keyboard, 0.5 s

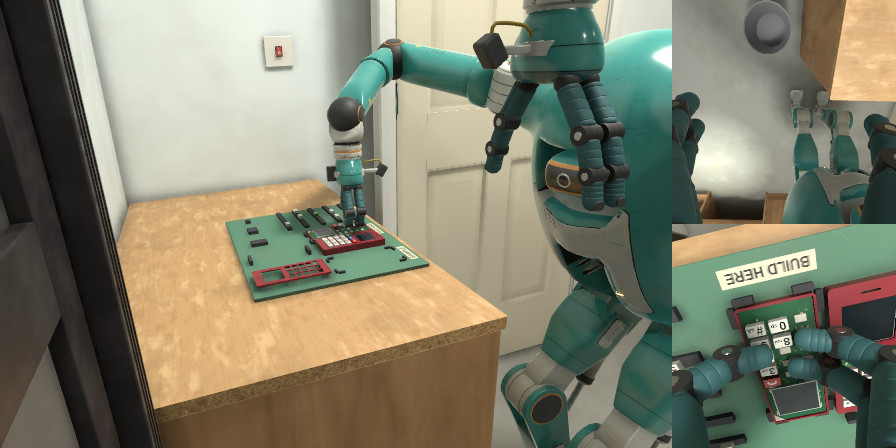R 17 330 916, 1 100 -7, 18 -7 -98, 12, tips 0 -17 129, 12 15 131, -12 10 130. L 198 111 434, 0 100 0, -31 0 95, 126, tips 0 75 145, 12 -74 147, -12 -74 147. Base. Camera 354, -2 33 94, 100 5 0

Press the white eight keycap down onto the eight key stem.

R> d9 r15 s14 thumb 0 2 0 middle 0 5 1
